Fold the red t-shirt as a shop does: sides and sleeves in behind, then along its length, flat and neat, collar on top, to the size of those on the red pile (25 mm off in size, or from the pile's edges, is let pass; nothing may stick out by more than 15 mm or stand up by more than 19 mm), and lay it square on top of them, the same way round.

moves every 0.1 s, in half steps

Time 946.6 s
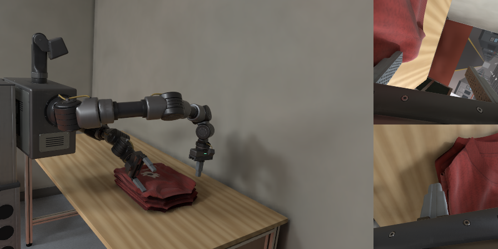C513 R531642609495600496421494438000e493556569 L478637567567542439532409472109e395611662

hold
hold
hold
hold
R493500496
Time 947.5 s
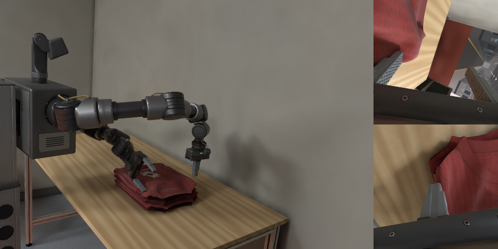C513 R527642608497600498421496438000e495554560 L478637567567542439532409472109e395611662

R460496485504500497500
R467498489504502497500
R478498495
R488500498500500500500
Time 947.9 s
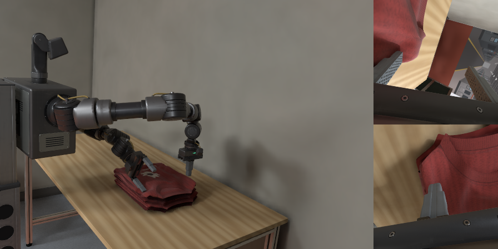C513 R519641605500600500421500439000e496554551 L478637567567542439532409472109e395611662

hold
hold
hold
R504504497
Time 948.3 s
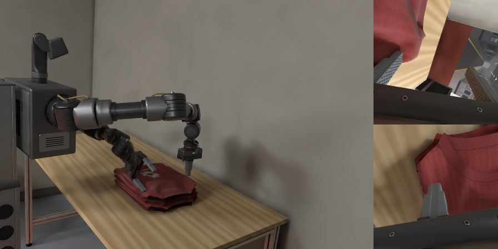C513 R518641605500600500421500439000e496554551 L478637567567542439532409472109e395611662

R509508496
R514516494
R517522493
R516518495
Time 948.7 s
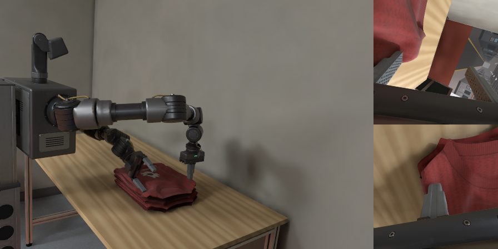C513 R521645603499600500421500439000e496556552 L478637567567542439532409472109e395611662

R511512497
hold
R500502500
R500500500
hold
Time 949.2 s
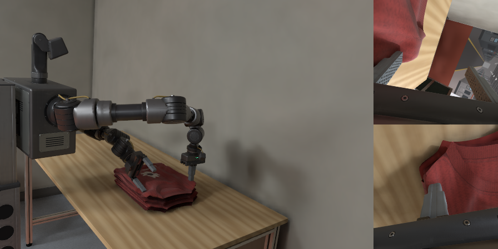C513 R522646603500600500421500439000e496557552 L478637567567542439532409472109e395611662

hold
R502504501
R501508503
R503510504
R503510504
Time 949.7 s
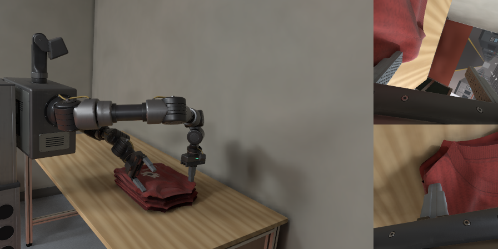C513 R523647603500600500421500439000e497557553 L478637567567542439532409472109e395611662

R501512503
R502510501
R502508501
R500508500
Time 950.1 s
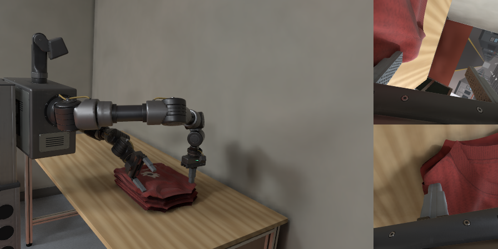C513 R523650604500600500421500439000e497559553 L478637567567542439532409472109e395611662

R500508500
R500506500501500498500
R500506500
R500506500
